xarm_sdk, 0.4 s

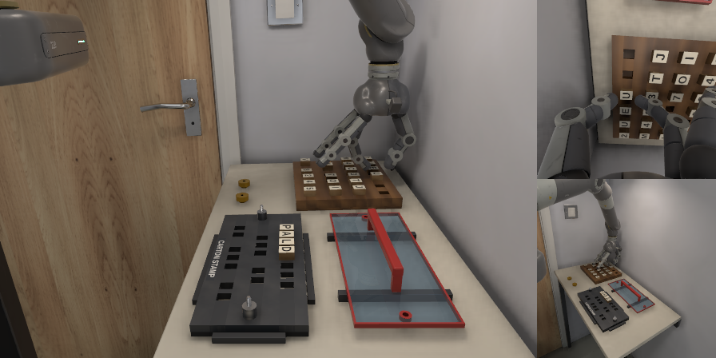R 701 188 69, 0 0 -100, -98 19 0, 28, tips 0 -27 176, 30 123 159, 0 24 178, -30 125 157. Camera 347 -590 354, 13 92 -36, 99 -16 -4
arm.set_servo_cartesian([701.2, 187.8, 68.8, 179.9, -0.1, -100.8])
arm.set_gripper_position(156)
arm.move_thumb(0.0, -26.9, 175.8)
arm.move_index(30.3, 123.1, 158.5)
arm.move_middle(0.0, 24.4, 178.0)
arm.move_ring(-30.3, 124.8, 156.8)

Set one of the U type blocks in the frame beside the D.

arm.set_servo_cartesian([701.4, 188.2, 51.5, 180.4, -0.1, -100.8])
arm.set_gripper_position(158)
arm.move_thumb(0.0, -27.4, 175.9)
arm.move_index(30.3, 125.4, 156.8)
arm.move_middle(0.0, 24.7, 178.1)
arm.move_ring(-30.3, 125.2, 157.0)
